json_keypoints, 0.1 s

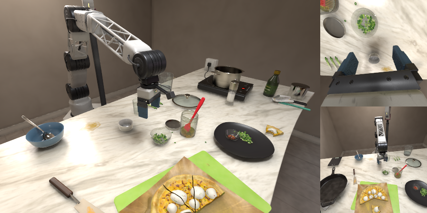R 785 637 172, 0 0 -100, 87 -50 0, 89. Camera 1360 640 508, -87 6 -49, 5 100 3
{"arm": {"points": [784.8, 636.8, 292.4, 737.5, 664.1, 172.4, 832.3, 609.9, 172.4]}}

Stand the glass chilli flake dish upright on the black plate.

{"arm": {"points": [785.0, 621.7, 318.2, 735.5, 650.1, 198.2, 834.4, 593.3, 198.2]}}
